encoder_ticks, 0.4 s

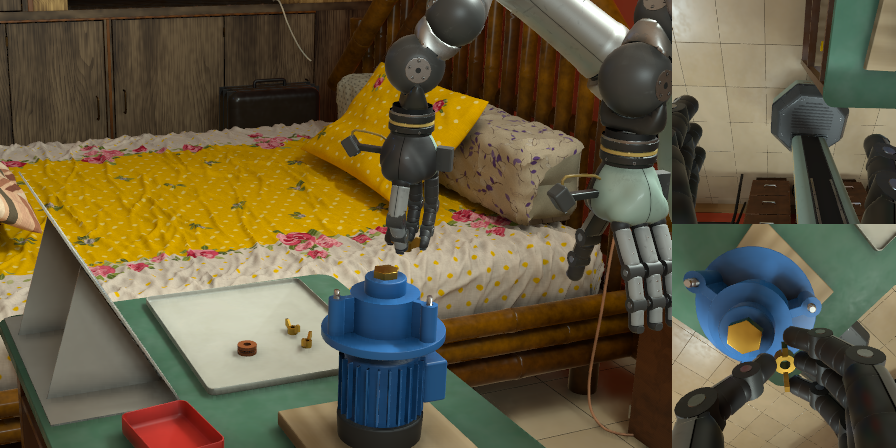R joints 132 19 -123 95 -70 37 -67, 546 -118 301, 1 -2 -100, -67 -74 1, 13, tips 0 -15 144, 23 9 145, 0 15 147, -23 9 145. L joints 147 38 -125 118 -74 39 -108, 449 214 338, 0 0 -100, 0 -100 0, 126, tips 0 76 145, 23 -74 147, 0 -74 147, -23 -74 147. Torso joints 688. Base. Camera 1162 1165 781, -36 -88 -31, -93 37 2
3550,2261,652,3130,1247,2469,1288,13,0,-15,144,23,9,145,0,15,147,-23,9,145,3715,2483,626,3390,1205,2491,816,126,0,76,145,23,-74,147,0,-74,147,-23,-74,147,688,0,0,2048

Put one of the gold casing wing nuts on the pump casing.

3521,2175,697,3109,1272,2469,1302,0,0,-7,141,23,6,144,0,4,143,-23,7,144,3715,2483,626,3391,1205,2491,817,126,0,76,145,23,-74,147,0,-74,147,-23,-74,147,688,0,0,2048
